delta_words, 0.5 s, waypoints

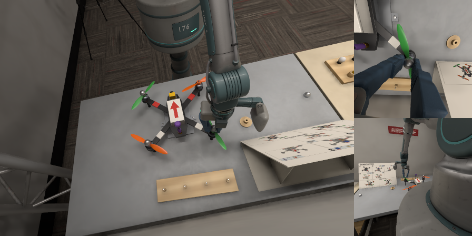R 76 564 236, -1 100 -1, 100 0 -9, 22. Base. Camera 684, -11 89 45, 99 12 0

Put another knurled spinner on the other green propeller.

R left 8 down 1 near 9 cw 67 close 21 B500500500
